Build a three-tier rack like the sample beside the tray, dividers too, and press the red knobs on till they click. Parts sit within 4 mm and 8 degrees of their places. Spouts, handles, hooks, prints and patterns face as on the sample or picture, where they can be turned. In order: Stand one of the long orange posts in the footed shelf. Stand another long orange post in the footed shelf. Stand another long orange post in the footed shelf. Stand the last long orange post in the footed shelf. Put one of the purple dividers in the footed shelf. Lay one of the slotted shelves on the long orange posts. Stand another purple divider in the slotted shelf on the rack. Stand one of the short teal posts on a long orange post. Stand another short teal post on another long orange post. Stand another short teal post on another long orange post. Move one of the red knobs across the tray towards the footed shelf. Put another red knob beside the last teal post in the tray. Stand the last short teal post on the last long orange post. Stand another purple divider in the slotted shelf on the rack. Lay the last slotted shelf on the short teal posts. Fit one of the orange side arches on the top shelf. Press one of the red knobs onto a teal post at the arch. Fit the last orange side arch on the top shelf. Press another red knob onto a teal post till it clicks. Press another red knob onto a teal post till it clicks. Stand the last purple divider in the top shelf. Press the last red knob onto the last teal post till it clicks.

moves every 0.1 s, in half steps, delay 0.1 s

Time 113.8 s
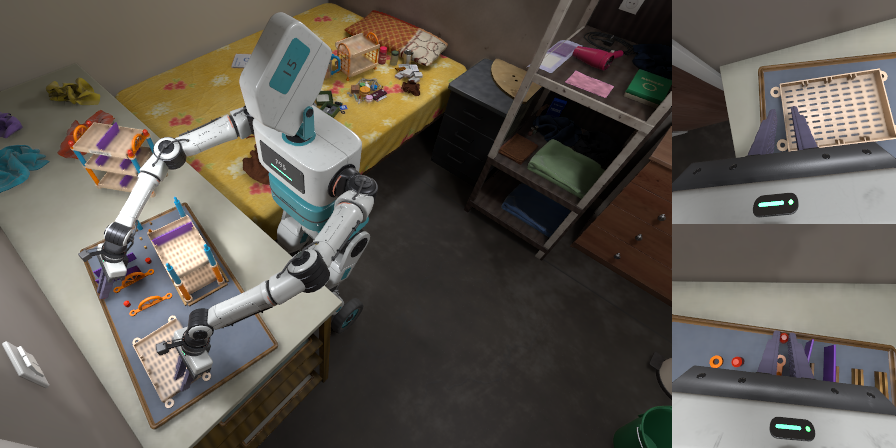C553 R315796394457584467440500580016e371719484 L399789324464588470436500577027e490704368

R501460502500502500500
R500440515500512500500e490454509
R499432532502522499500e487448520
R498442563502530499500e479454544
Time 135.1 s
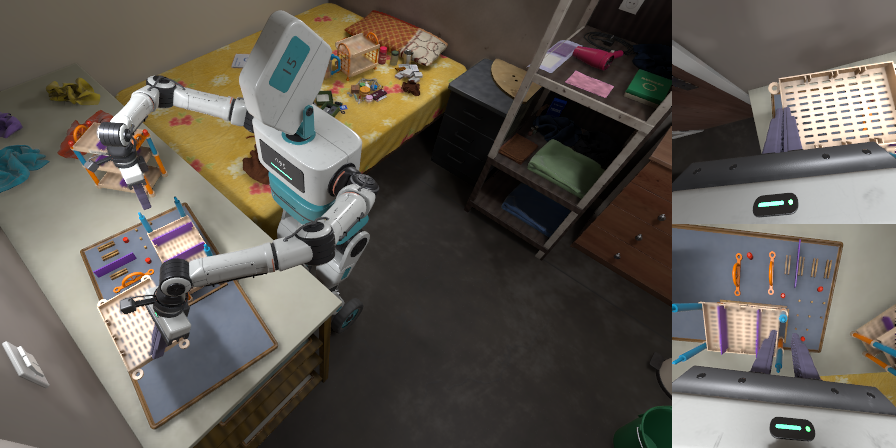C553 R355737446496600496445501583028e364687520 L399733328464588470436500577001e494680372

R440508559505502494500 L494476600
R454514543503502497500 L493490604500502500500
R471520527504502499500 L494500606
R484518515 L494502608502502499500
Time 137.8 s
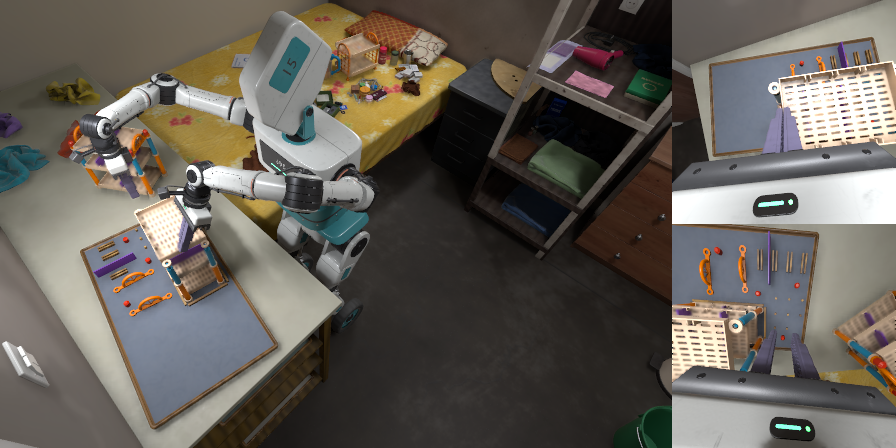C553 R342741459500600500447500585028e363690529 L395738404463588472440500580001e486660393

L500512500
L500512500
L500512500
L500512500
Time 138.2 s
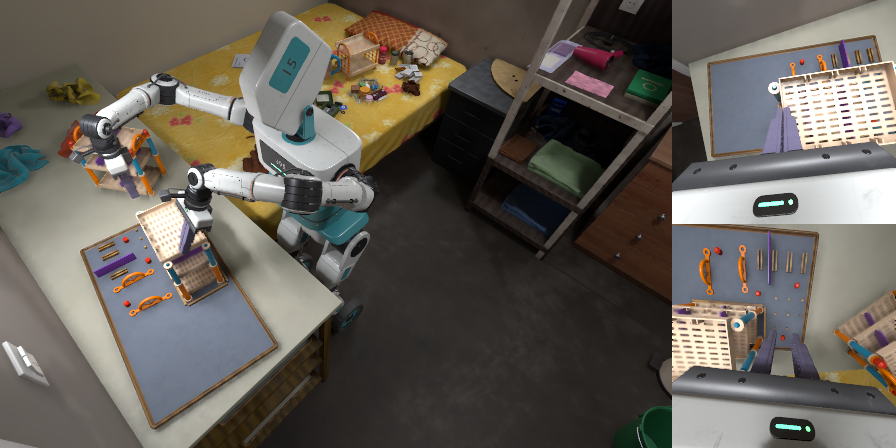C553 R342741459500600500447500585028e363690529 L395741404463588472440500580001e486660392

L498510501
L498510501
L500510500501502502500
L500508500
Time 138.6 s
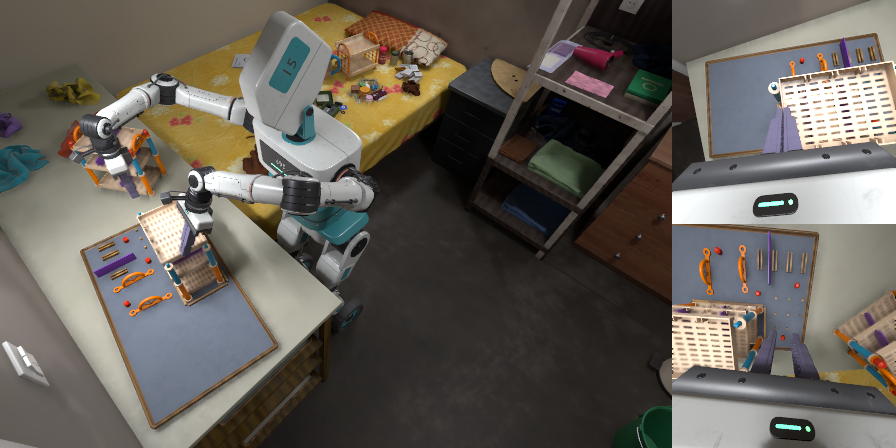C553 R342741459500600500447500585028e363690529 L395743404463588472440500580001e485661392

L500504500500500500500
hold
hold
L500500500
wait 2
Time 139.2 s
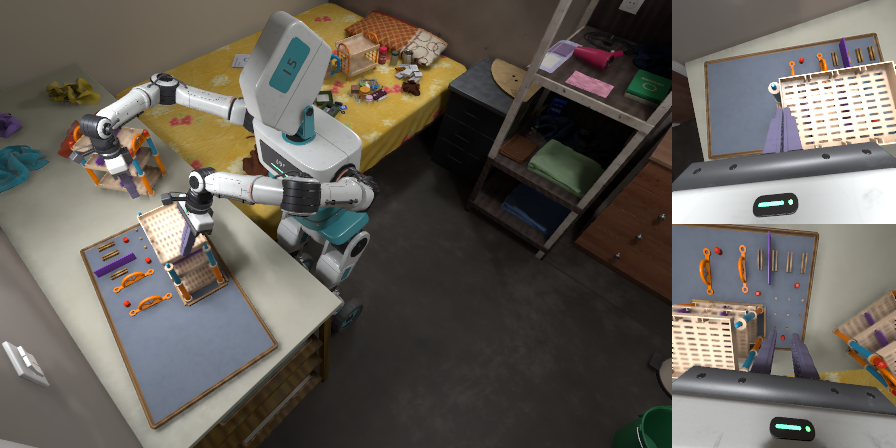C553 R342741459500600500447500585028e363690529 L395743404462588472441500580001e485661392

hold
L500500500500500500526
hold
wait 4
R499500496 L500496500
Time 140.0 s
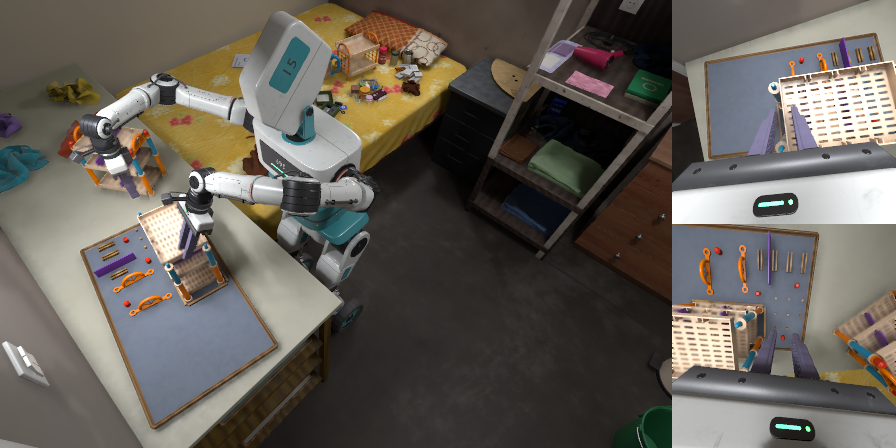C553 R342741459499600500447500585028e363690529 L395743404462588472441500580027e485661392

R497504482 L500480500
R493508462498500501500 L500460500
R488512439499500502500 L501434498501500498500
R484516423497500505500 L510420497503500495500
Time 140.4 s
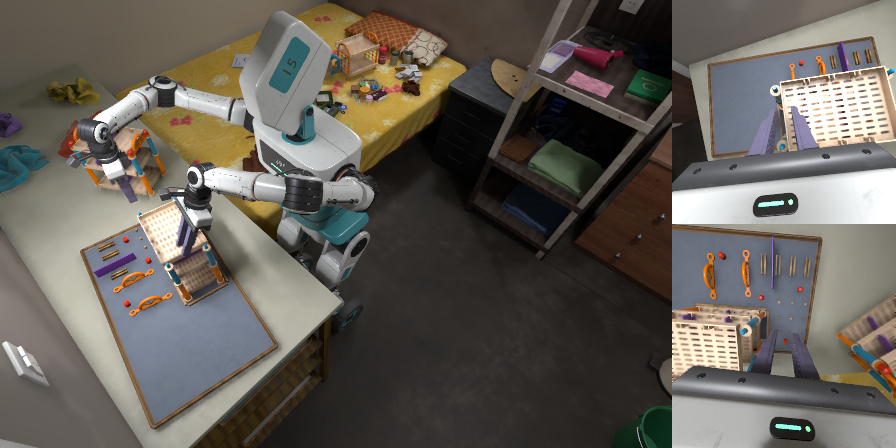C553 R340742453499600499447500585028e363690525 L395737404462588472441500580027e486660392

R482520411497500505500 L542430488506500492500
R482520405495500506500 L577454477511500486500
R492522400496500507500 L599486469514500483500
R498522401496500507500 L605512467513500481500
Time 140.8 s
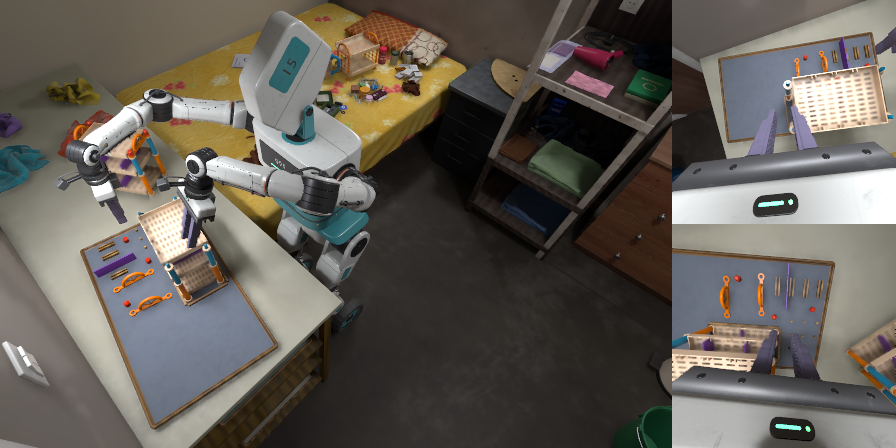C553 R337746434496600498447500585028e364691508 L406724400469592478441500580027e495657389

R507522402495500506500 L607526466511500482500e574514460
R518522405495500506500 L607534466511500482500e575518463
R531520407496500507500 L605536467513500481500e573524464
R541522411496500507500 L605536467513500481500
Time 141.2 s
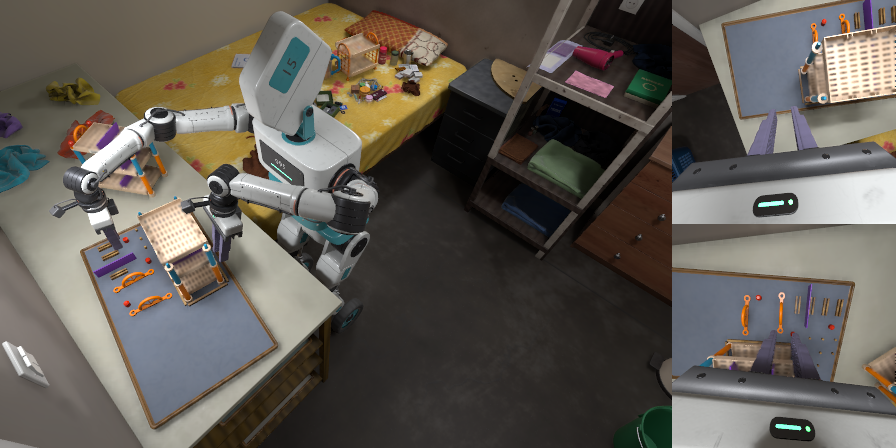C553 R340751413493600495447500585028e370693488 L429730393481597486441500581027e512660380

R546526416495500506500 L606534469511500482500
R550532421495500506500 L604534470511500482500
R548544428495500506500 L590528473512498484500
R540560438495500506500 L574524476509498487500
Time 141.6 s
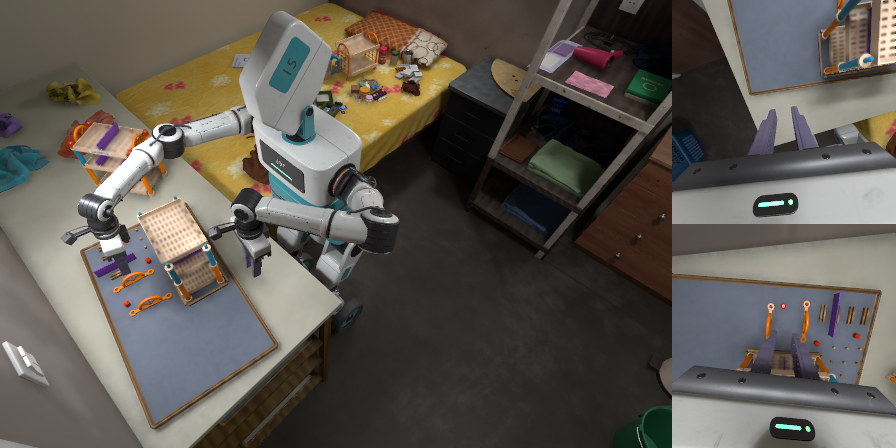C553 R350757395488599493447500585028e380696472 L452737386493600496441499581027e528668373

R526578461497500505500 L553518482505500490500
R515588481497500503500 L536512489503500491500
R507584496 L519506494
R502570501
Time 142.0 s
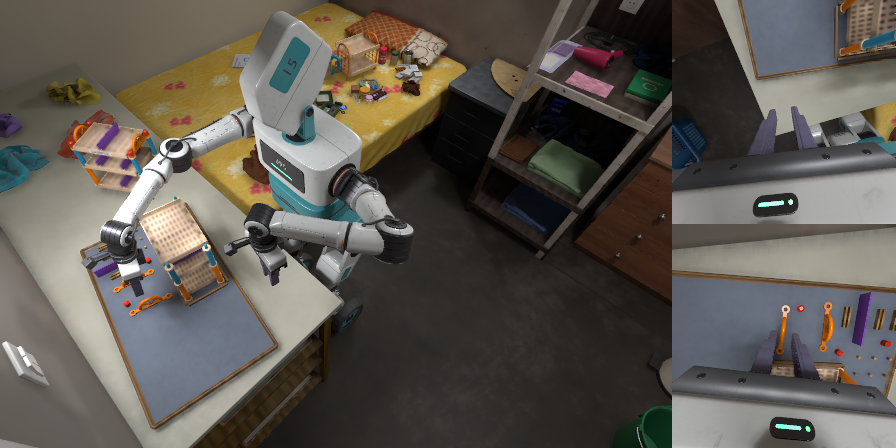C553 R355775387486599491447500585028e384704466 L462741383500600500440500580027e537673371

R502550501
R502534501
R501518502
hold
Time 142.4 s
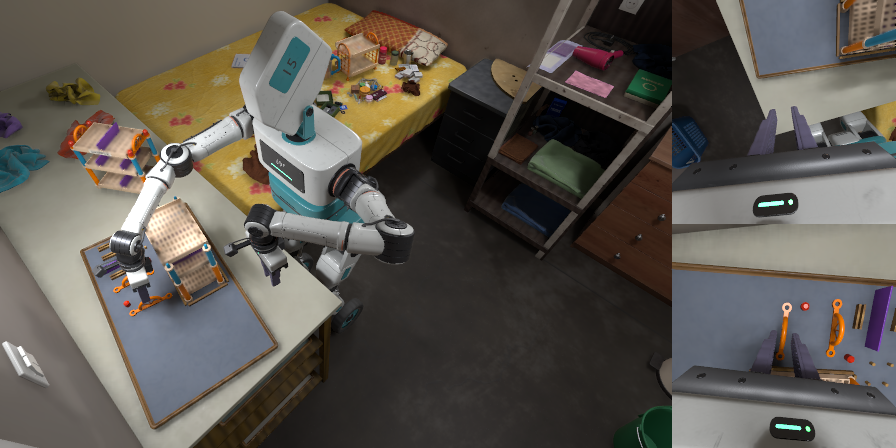C553 R356785388486599491447500585028e383710467 L463741382500600500440500580027e537673370

hold
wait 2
R498524499
R498544499
R500546500
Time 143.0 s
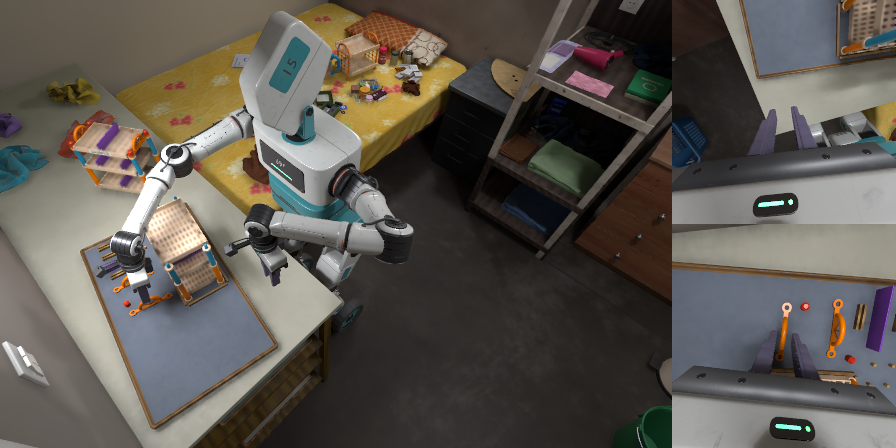C553 R356787388486598490447500585028e384711467 L463741383500600500440500580027e537673370

R500532500
R500518500
hold
hold
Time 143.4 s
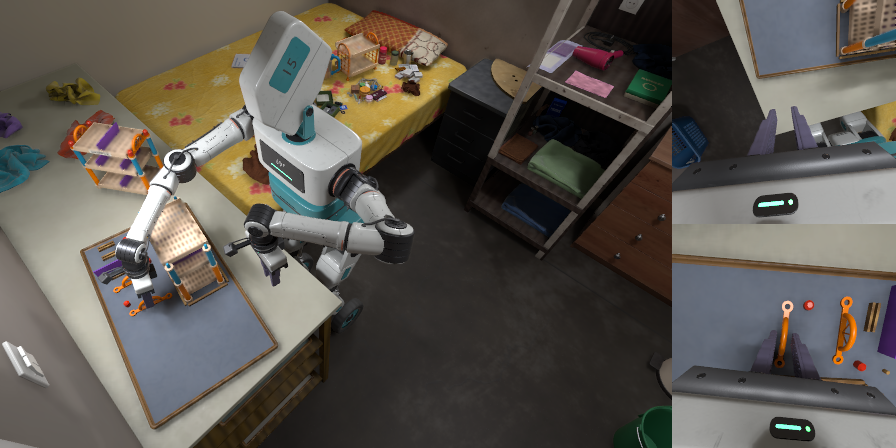C553 R356794388486599491447500585028e385716466 L463741382500600500440500580027e537673370

hold
R498500501500500500473
hold
R500500500
hold
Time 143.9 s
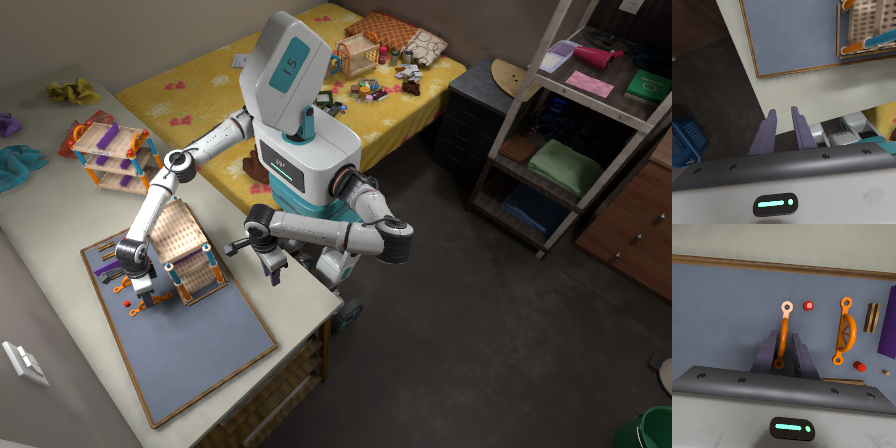C553 R355794388486599490447500585021e385716466 L463741382500600500440500580027e537673370

hold
hold
R500488500
R500468500
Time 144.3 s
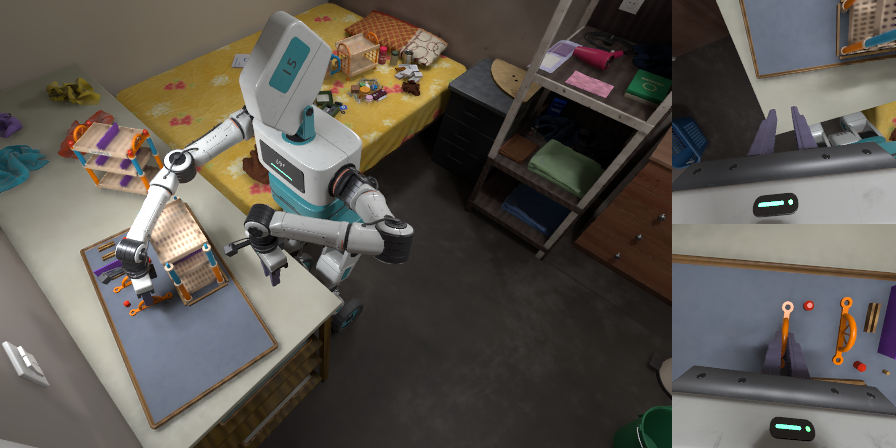C553 R355794388486599491447500584009e385716466 L463741382500600500440500580027e537673370

R500442500
R500420500
R502404499
R500396500
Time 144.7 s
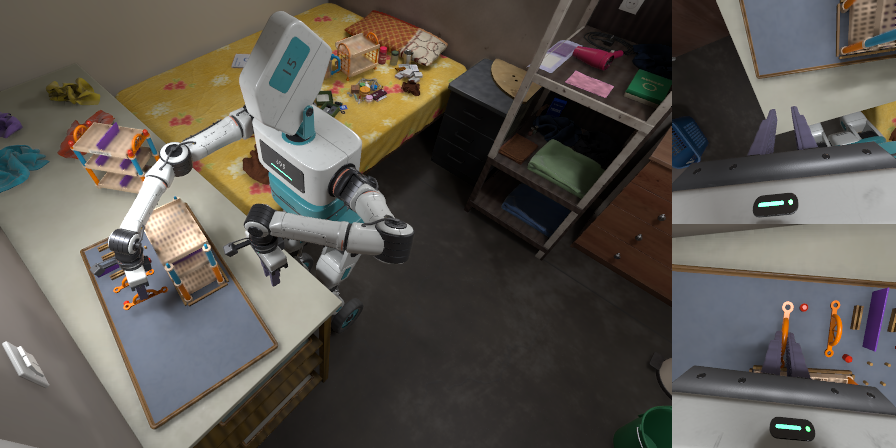C553 R355780388485598490447500585009e383709467 L463741382500600500440500580027e537673370

R500390500
R501390502
R504390501
R509390502
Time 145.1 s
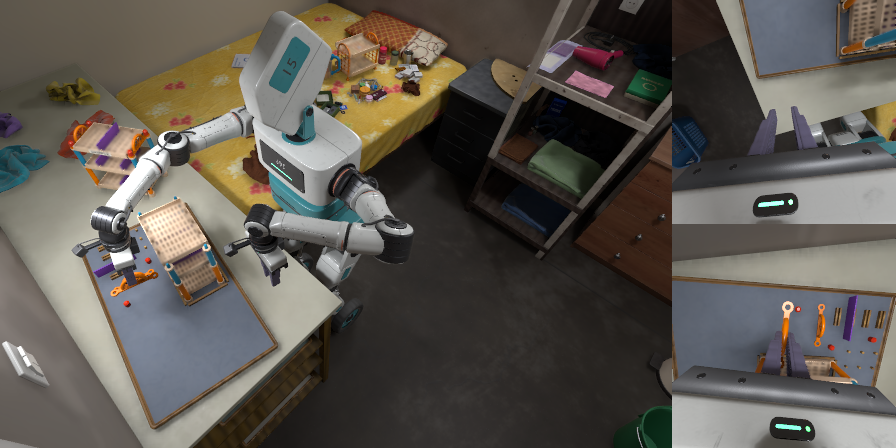C553 R355756388486598490447501585009e385698467 L463741382500600500440500580027e537673370

R521394506502498501500
R534398511
R546402516500498500500
R554406520
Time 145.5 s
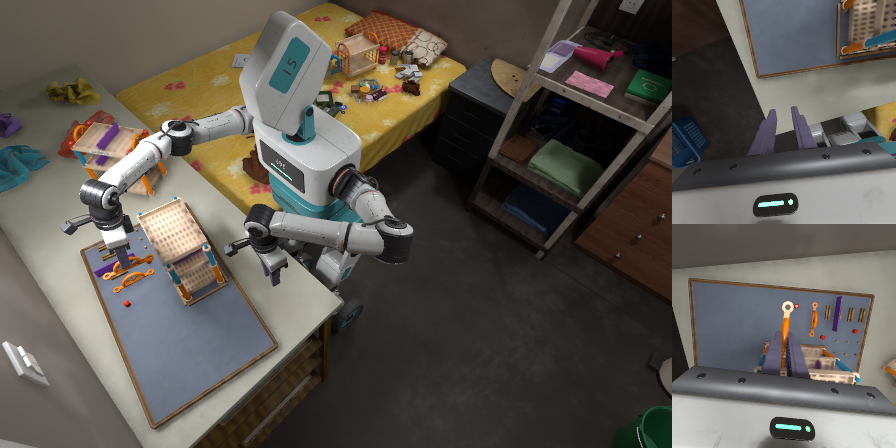C553 R361733389485598491446500584009e390687465 L463741382500600500440500580027e537673370

R559410522500496500500
R563412521
R565414523501498498500
R567414522501498498500
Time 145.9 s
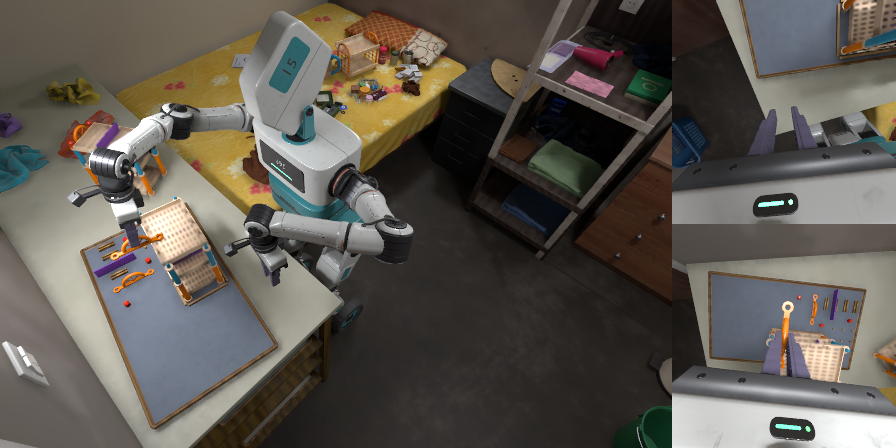C553 R374713394485598490444500583009e392676470 L463741382500600500440500580027e537673370

R569416521
R571420523500498500500
R569446523500496500500e524458518
R564492521e498468530 Le501494504
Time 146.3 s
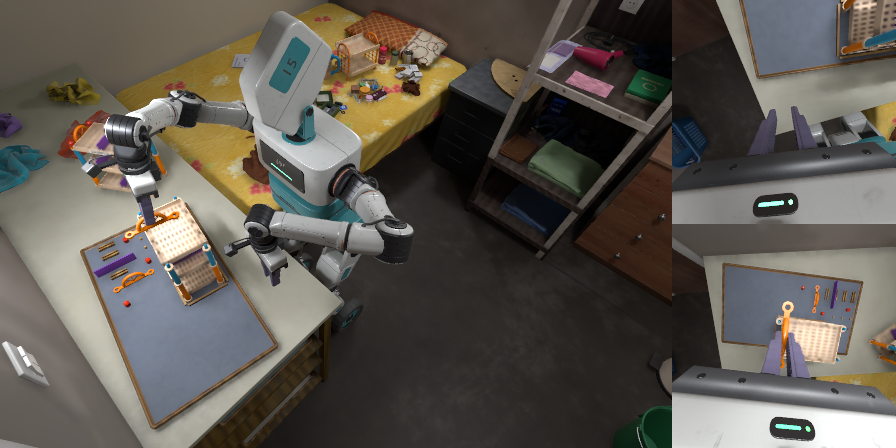C553 R389695399485598489442500582009e399666471 L463741382500600500440500580027e537673370

R546544516e470494532
R519586509501498498500
R502608501
R498612499
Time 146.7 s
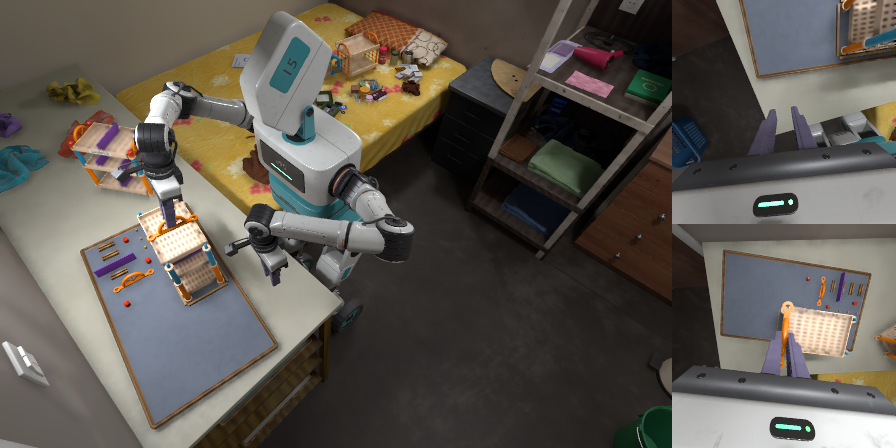C553 R397707402485598490441499581009e394664478 L463741383500600500440500580027e537673371

R500602500
R500586500
R500568500
R500548500
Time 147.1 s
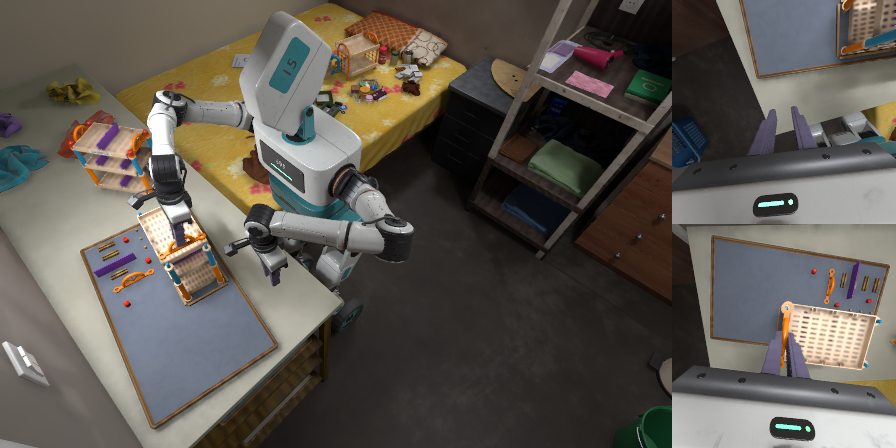C553 R397728402486599490441500581009e386672479 L463741382500600500440500580027e537673371

R500528500
R500510500
R500502500
hold
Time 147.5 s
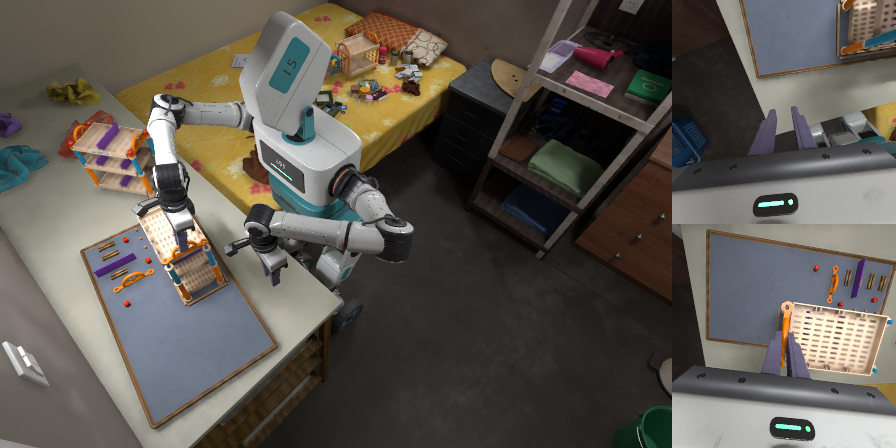C553 R397733402486599490441500581009e383675479 L463741382500600500440500580027e537673371

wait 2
R500502500
R500506500
R499510498
R501510498
R502510499
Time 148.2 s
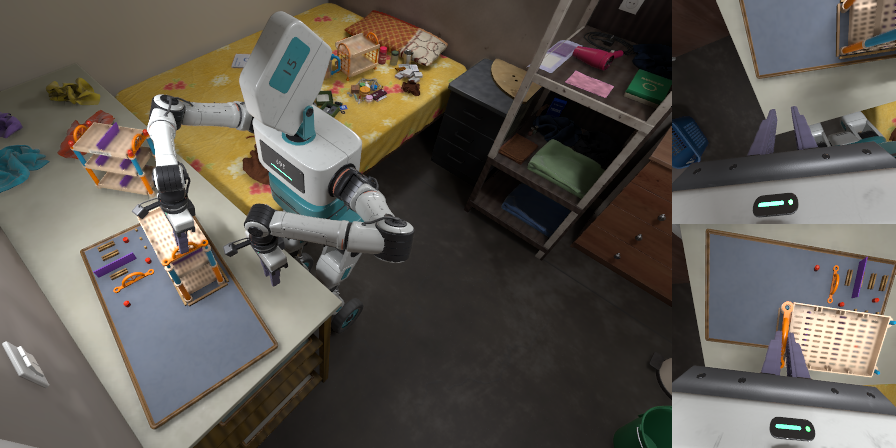C553 R397735401486599490441500581009e383676479 L463741382500600500440500580027e537673371

R500508500
R500508500
R502508499
R502510499
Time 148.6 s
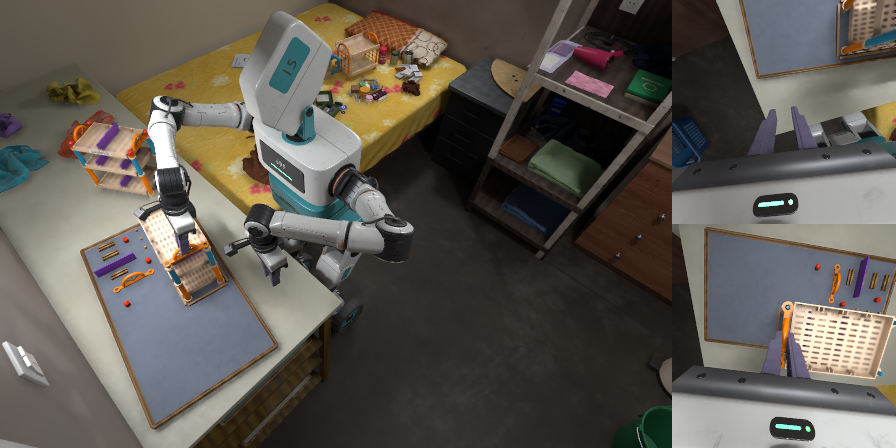C553 R397737401486599490441500581009e383676479 L463741382500600500440500580027e537673371

R500510500
R500510500
R498510501
R498512501
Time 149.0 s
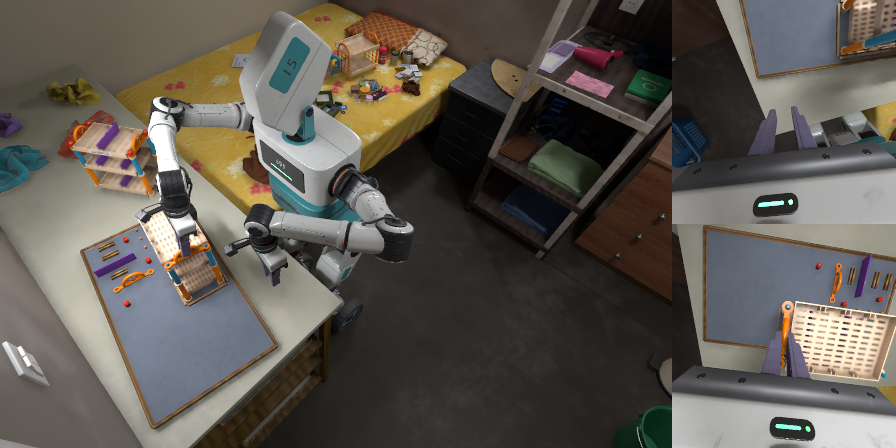C553 R397739401486599490441500581009e382677479 L463741382500600500440500580027e537673371

hold
R500504500
hold
hold
R500502500500500500518
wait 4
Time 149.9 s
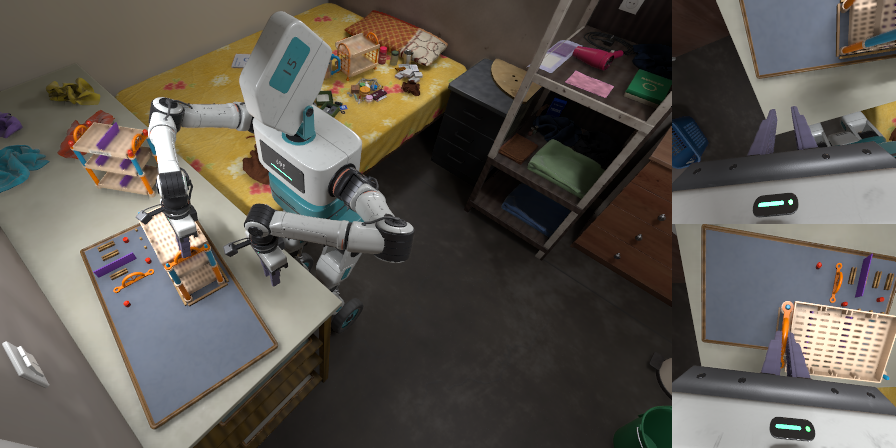C553 R397740401486599490441500581009e382678479 L463741382500600500440500580027e537673371

hold
R500494500
R500474500
R493456498498498501500
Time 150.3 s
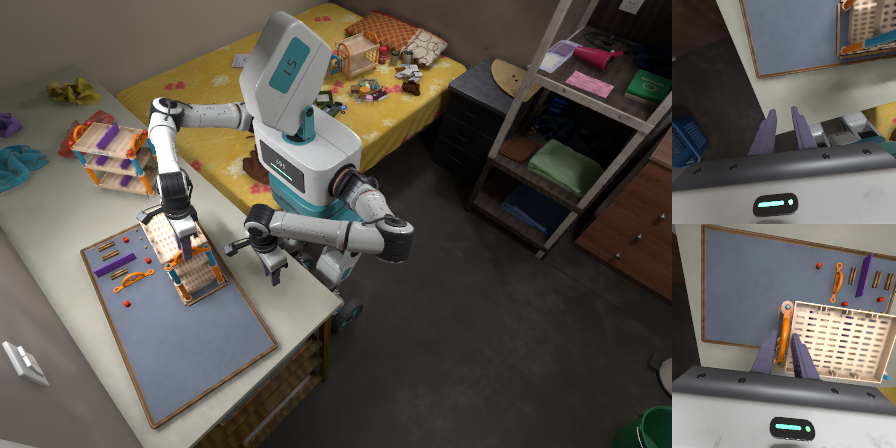C553 R397740401486599490441500581027e382678479 L463741382500600500440500580027e537673371

R471446492499494502500
R444454485497492505500
R419486478497492505500
R401516477497490505500
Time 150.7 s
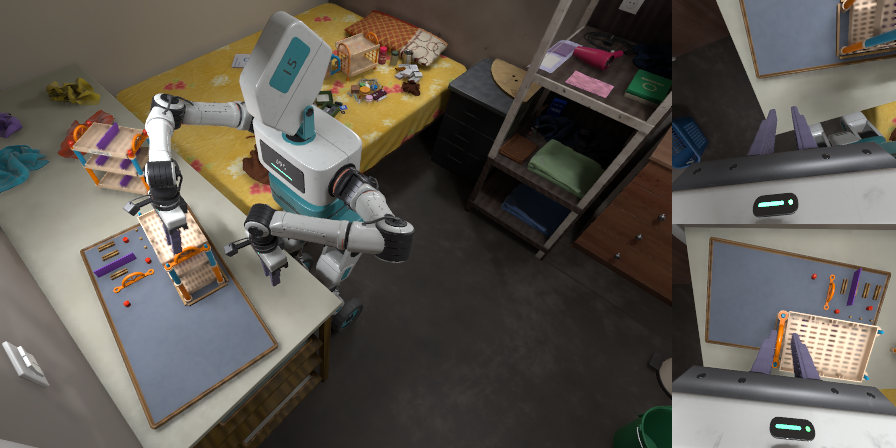C553 R391730400485598488438500579027e383675480 L463741382500600500440500580027e537673371

R397538476495490506500
R399544476493490506500
R401548475495490506500
R401550475495490506500
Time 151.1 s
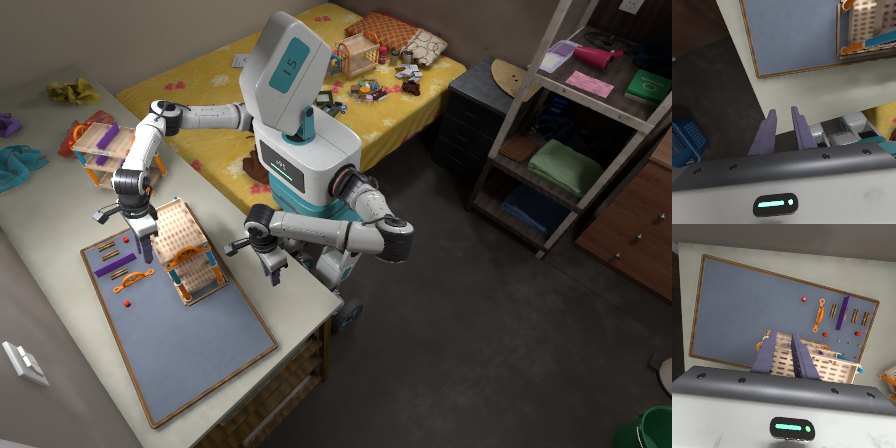C553 R369736395483597484432500574027e380682480 L463741382500600500440500580027e537673371

R403554476495490506500
R408556477493490506500
R412564478493490506500
R423574479495490506500
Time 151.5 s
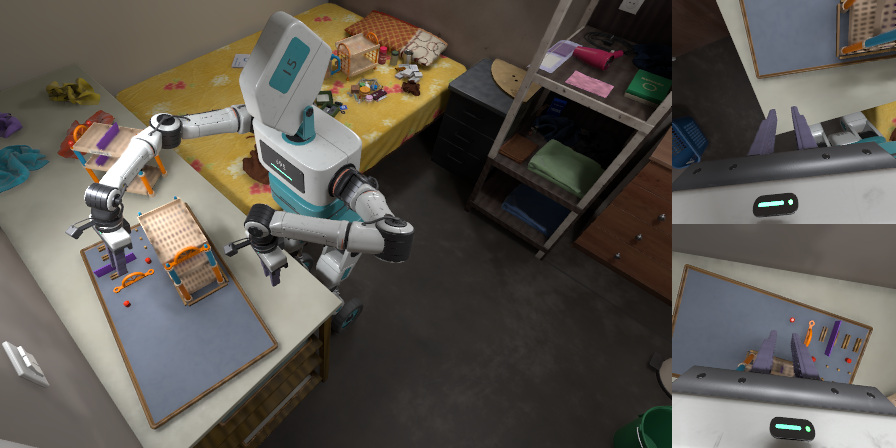C553 R348748390481596480427500568027e379691476 L463741382500600500440500580027e537673371

R443588483495490504500 L500500500
R466598489495492504500
R487606498
R501604502
